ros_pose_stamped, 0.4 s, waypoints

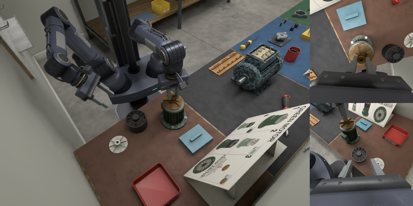R 419 -240 210, 36 51 -78, 82 -58 0, 56. L 510 17 175, 0 0 -100, -20 -98 0, 24. Base. Camera 976 -234 795, -59 21 -78, 43 90 -9
right_pose: {position: {x: 0.4192, y: -0.2396, z: 0.2100}, orientation: {x: -0.838, y: -0.434, z: -0.293, w: 0.152}}
right_gripper: {position: 0.0555}
left_pose: {position: {x: 0.5105, y: 0.0167, z: 0.1751}, orientation: {x: -0.995, y: 0.100, z: 0.002, w: 0.000}}
left_gripper: {position: 0.0243}
base: {forward: 0.0000, left: 0.0000, turn_left: 0.000}

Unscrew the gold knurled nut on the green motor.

right_pose: {position: {x: 0.4191, y: -0.2397, z: 0.2101}, orientation: {x: -0.839, y: -0.434, z: -0.293, w: 0.152}}
left_pose: {position: {x: 0.5103, y: 0.0160, z: 0.1782}, orientation: {x: -0.960, y: 0.281, z: 0.001, w: 0.000}}
left_gripper: {position: 0.0393}
base: {forward: -0.0003, left: -0.0001, turn_left: 0.000}
